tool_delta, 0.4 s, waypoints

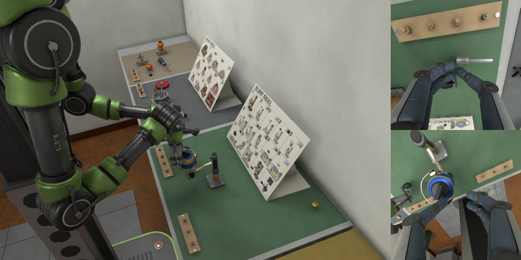R -133 728 768, 0 100 0, -4 0 -100, 35, tips 0 -24 145, 12 28 146, -12 28 146. L -166 888 1000, 1 100 0, -8 0 100, 1, tips 0 9 145, 12 -9 146, -12 -8 146. Base. Camera 1725, -6 62 78, 99 10 0

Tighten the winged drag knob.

R506484501500500500506t500494501i500500500m500501501 L499501500500500500499t500493497i500507497m500508496 B500500500
